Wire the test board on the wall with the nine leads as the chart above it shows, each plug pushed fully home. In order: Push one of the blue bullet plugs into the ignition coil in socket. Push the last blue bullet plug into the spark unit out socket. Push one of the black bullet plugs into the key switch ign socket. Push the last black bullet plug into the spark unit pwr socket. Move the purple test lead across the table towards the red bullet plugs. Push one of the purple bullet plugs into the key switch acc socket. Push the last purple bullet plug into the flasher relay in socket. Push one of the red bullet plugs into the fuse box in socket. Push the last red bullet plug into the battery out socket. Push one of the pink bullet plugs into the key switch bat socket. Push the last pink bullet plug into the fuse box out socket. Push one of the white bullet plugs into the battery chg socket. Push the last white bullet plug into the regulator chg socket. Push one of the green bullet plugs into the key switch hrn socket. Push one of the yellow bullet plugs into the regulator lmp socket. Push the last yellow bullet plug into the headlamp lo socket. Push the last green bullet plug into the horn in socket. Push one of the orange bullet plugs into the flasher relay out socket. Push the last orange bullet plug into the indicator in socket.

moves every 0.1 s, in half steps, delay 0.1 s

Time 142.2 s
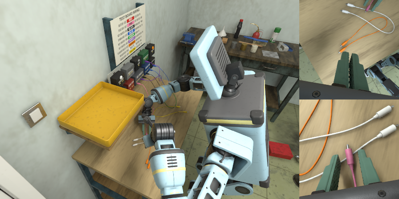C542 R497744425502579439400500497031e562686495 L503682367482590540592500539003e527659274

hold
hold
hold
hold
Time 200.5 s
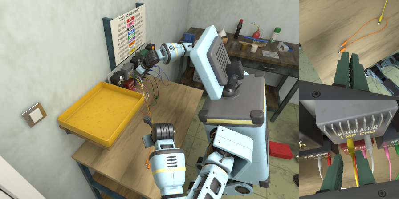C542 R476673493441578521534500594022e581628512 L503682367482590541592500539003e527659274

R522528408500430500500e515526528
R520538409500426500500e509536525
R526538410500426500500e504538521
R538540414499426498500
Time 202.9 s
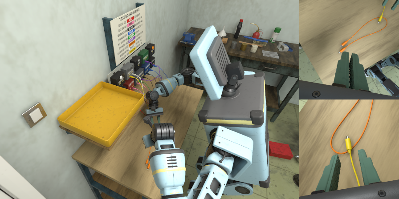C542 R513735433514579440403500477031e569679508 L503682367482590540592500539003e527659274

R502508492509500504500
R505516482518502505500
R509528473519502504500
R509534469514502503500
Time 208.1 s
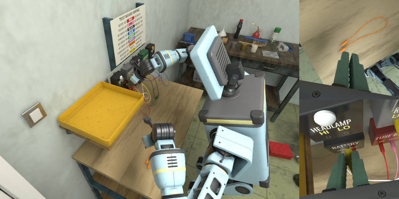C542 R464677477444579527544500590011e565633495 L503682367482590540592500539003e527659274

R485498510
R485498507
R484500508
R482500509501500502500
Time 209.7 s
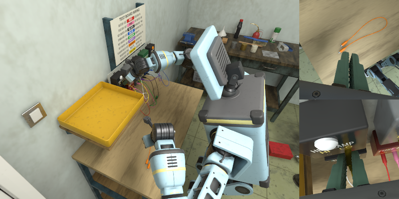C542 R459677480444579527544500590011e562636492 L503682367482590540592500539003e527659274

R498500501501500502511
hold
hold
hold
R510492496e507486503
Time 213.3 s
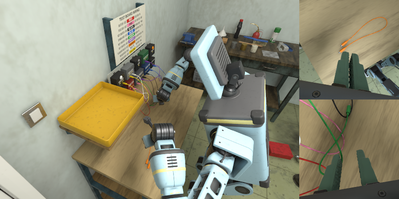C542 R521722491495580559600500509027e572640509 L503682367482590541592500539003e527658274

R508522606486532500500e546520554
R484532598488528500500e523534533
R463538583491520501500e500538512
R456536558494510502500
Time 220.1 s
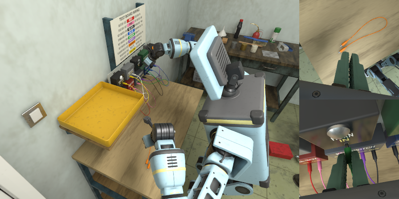C542 R486677530446581525543500590010e592635523 L503682367482590540592500539003e527659274

R477500512504500507500
R472500515
R470500516503500508500
R474500514
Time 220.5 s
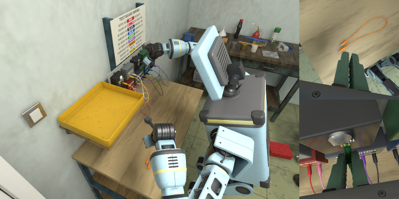C542 R484677531446580526543500590010e590636522 L503681367482590541592500539003e527659274

R475500513
R485500510503500505500e502494499
R493500504501500502500e504492500
R495500503e503496501
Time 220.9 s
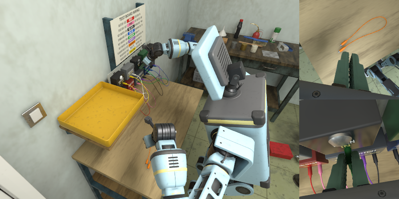C542 R484677531446580526544500590010e590635522 L503681367482590541592500539003e527659274

R497500502
R497500502501500502500
hold
hold
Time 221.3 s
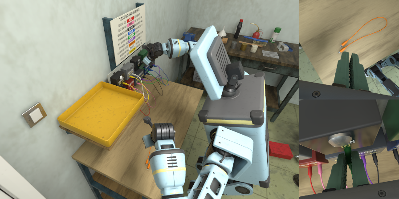C542 R484677531446580526544500590010e591635522 L503682367482590540592500539003e527659274

R497500502500500500512
hold
hold
hold
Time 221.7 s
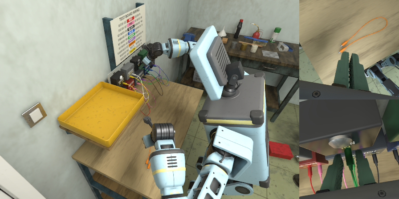C542 R483677531446580526544500590022e590635522 L503682367482590540592500539003e527659274

R511492495
R529480486
R546472464500496500500
R558474435501488502500e555478520
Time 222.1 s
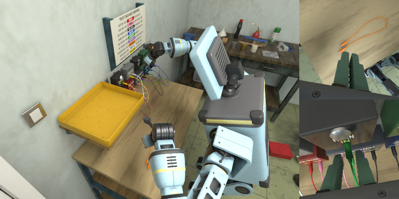C542 R487675529446580526543500590022e593634523 L503682367483590540592500539003e527659274

R558490409499480503509e551482517
R546510393499472503500e536492513
R533528384500466500500e516500506
R523532379501464502500
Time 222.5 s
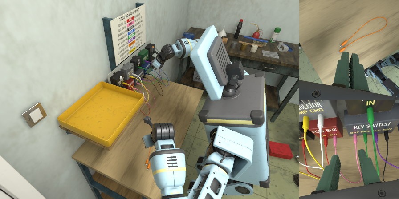C542 R499675506440579515525500597031e603631527 L503682367483590540592500539003e527659274

R518536379499464503500
R517542381499462503500
R515542382499460503500e478510495
R514542380499458503500e469508489
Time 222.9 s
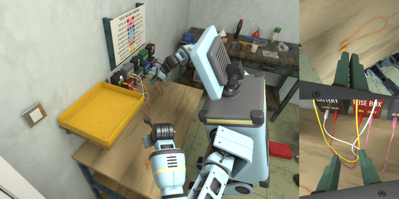C542 R502682484437577501501500600031e602633527 L503682367483590540592500539003e527659274

R512542381499456503500e463512486
R511544382499456503500e456516483
R511546382499456503500e449522480
R509546383498456504500e446522475
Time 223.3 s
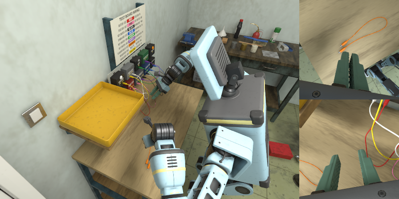C542 R505691458438576481469500595031e594635524 L503682367482590540592500539003e527659274

R505548385497456502500
R505552385497454502500
R502554387498454504500
R501554390498454504500e437536452
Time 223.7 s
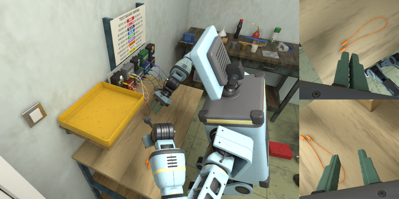C542 R506702433447574459440500580031e581641518 L503682367482590540592500539003e527659274

R498556392498452504500e437536445
R495560394497452502500e438546440
R490566398497454502500
R485566401498456504500
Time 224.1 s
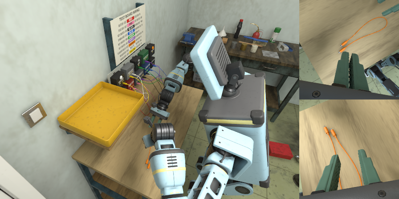C542 R505714410463573442416501554031e567650506 L503682367482590540592500539003e527658274

R483570406497458502500
R481570417497464502500
R485568439498476501500
R490558461501488502500e486548455
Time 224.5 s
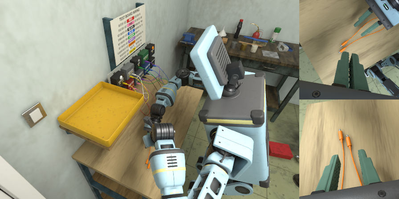C542 R501731389482571432404501527031e556674488 L503682367482590540592500539003e527658274

R493540481e493526474
Re497508492
R498502501
hold
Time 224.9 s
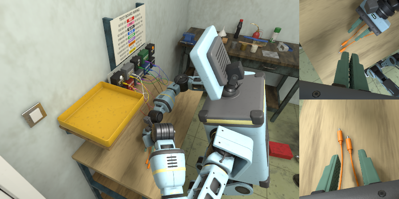C542 R500736387483571432403500525031e555677485 L503682367482590540592500539003e527659274

hold
R500500500
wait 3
R498510489498500501486
R495522477
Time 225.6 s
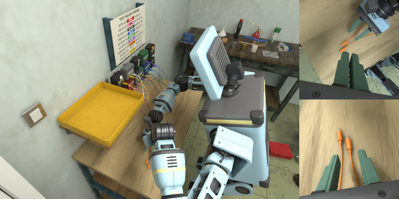C542 R500736386482570431403500525030e555678484 L503682367482590540592500539003e527659274

R494532468500502500500
R493532467
R495528473
R494522480
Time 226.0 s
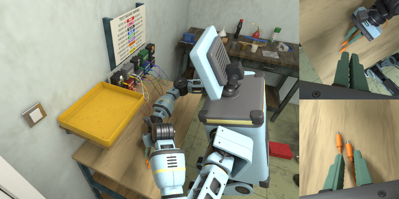C542 R499742380482570431403500526017e554682479 L503682367482590540592500539003e527659274

R495516484
R497514488
R497508492
hold
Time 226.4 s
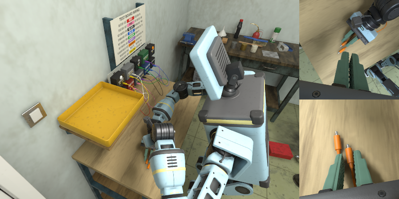C542 R498745377482570431403500526017e554685474 L503682367482590540592500539003e527659274

hold
hold
hold
R499500498501500502483
hold
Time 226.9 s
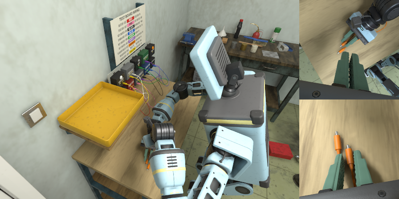C542 R498745377482570431403500526016e554685474 L503682367482590540592500539003e527659274

hold
hold
R498496501
R499474503e496476505
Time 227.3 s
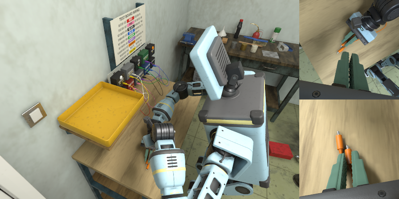C542 R498745377481570432403500526010e554685474 L503682367482590540592500539003e527659274

R503450508500502500500e495456518
R517438539500508500500e503438553
R534442573499514498500e515426587
R543448598497520499500
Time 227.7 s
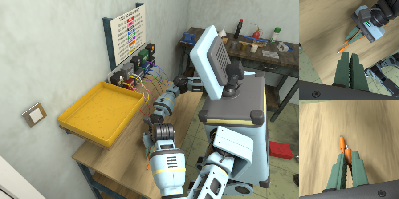C542 R500735382478571433405499530010e553676479 L503682367483590541592500539003e527659274

R550462608499522498500
R552468609499522498500
R553474611499524498500
R552474612500524500500
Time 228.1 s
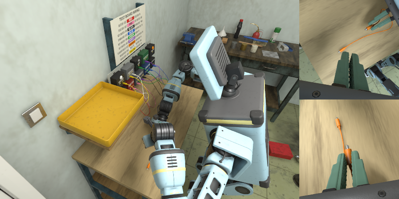C542 R512726408466570437412500548010e566660506 L503682367483590541592500539003e527659274

R550474613500524500500
R550474613501526497500e598494587
R550476613501528497500e605488580
R550474613500528500500e614486572
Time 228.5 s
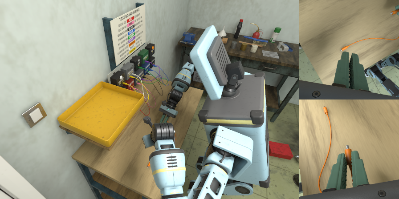C542 R521721429456570444421500562010e581659521 L503681367482590541592500539003e527659274

R550476613500526500500
R549474615500526500500
R549476615500528500500
R548474614500528500500
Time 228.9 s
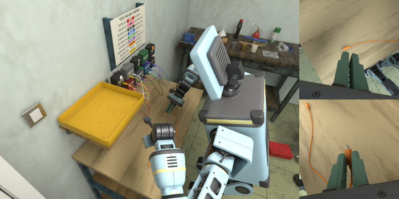C542 R533715457444570455437500578010e614656536 L503682367483590541592500539003e527659274

R548474614500528500500e640496516
R551474614500528500500
R551474614500528500500
R551476614501528497500
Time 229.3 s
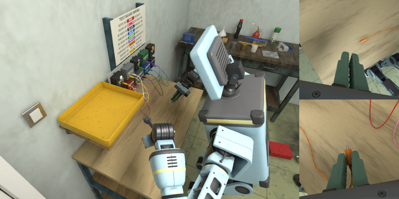C542 R544709481436570468455500589010e645658537 L503682367483590541592500539003e527658274

R549476615502528499500
R549476615500528500500
R551474614500528500500
R553474613500528500500e581540456
